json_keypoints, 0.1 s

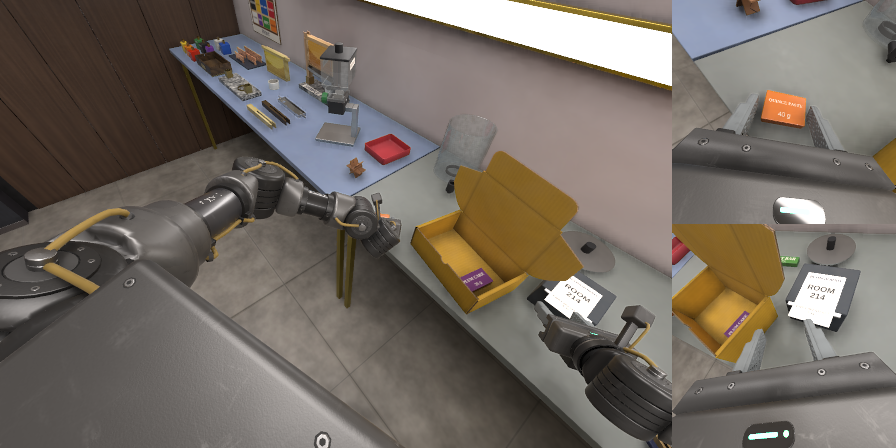R 545 -210 125, 80 17 -57, 21 -98 0, 54. L 672 237 19, 76 31 -57, 38 -93 0, 68. Base. Camera 116 41 663, 55 35 -76, 54 -84 0
{"right": {"points": [449.0, -230.7, 194.3, 537.3, -173.8, 125.4, 552.8, -246.4, 125.5]}, "left": {"points": [581.1, 199.6, 88.0, 688.9, 195.8, 19.4, 655.6, 277.6, 19.4]}, "base": [0.0, 0.0, 0.000]}

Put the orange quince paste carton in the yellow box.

{"right": {"points": [448.9, -230.6, 194.4, 537.1, -173.8, 125.5, 552.7, -246.3, 125.6]}, "left": {"points": [581.0, 199.9, 88.0, 688.2, 197.4, 19.3, 656.1, 276.4, 19.3]}}
